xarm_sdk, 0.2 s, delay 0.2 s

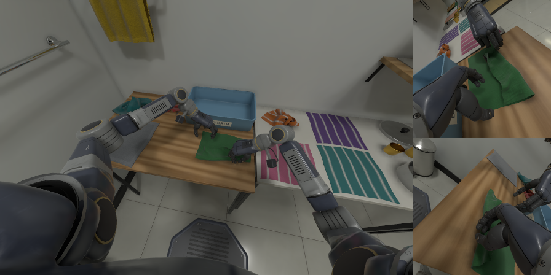R 443 -75 37, 0 2 -100, 3 100 2, 6, tips 15 37 123, 23 57 125, 6 58 124, -10 40 65, -22 39 58. L 539 100 71, -8 -1 -100, -8 100 0, 62, tips 15 -7 125, 23 -86 126, 6 -83 126, -10 -40 66, -21 -39 59. Base. Head 10 52. Camera 108 13 618, 61 11 -79, 17 -98 0
right.set_servo_cartesian([442.6, -75.5, 37.2, 179.0, -0.2, 178.5])
right.set_gripper_position(51)
right.move_thumb(15.4, 36.9, 123.4)
right.move_index(23.2, 57.4, 124.5)
right.move_middle(6.4, 58.0, 124.3)
right.move_ring(-9.7, 40.0, 64.6)
right.move_little(-21.6, 39.0, 58.4)
left.set_servo_cartesian([538.7, 100.0, 70.8, 179.9, -4.8, -175.5])
left.set_gripper_position(553)
left.move_thumb(15.0, -7.0, 124.8)
left.move_index(23.4, -85.9, 125.7)
left.move_middle(6.0, -83.0, 125.6)
left.move_ring(-10.1, -40.0, 66.1)
left.move_little(-21.2, -39.1, 59.3)
base.move(0.0, 0.0, 0.0)
head.move(10.1, 51.9)

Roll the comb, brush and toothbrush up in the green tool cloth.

right.set_servo_cartesian([468.5, -79.9, 38.9, 179.0, -0.1, 178.5])
right.set_gripper_position(92)
right.move_thumb(15.4, 33.8, 124.4)
right.move_index(23.6, 59.1, 125.0)
right.move_middle(6.4, 59.4, 124.9)
right.move_ring(-9.7, 40.1, 66.2)
right.move_little(-21.5, 39.1, 59.8)
left.set_servo_cartesian([548.7, 98.4, 67.6, 179.9, -1.7, -175.6])
left.set_gripper_position(465)
left.move_thumb(14.9, -10.8, 124.8)
left.move_index(23.4, -79.6, 125.7)
left.move_middle(6.0, -77.1, 125.7)
left.move_ring(-10.2, -40.2, 65.6)
left.move_little(-20.9, -39.2, 59.3)
base.move(0.0, 0.1, 0.0)
head.move(10.2, 51.8)
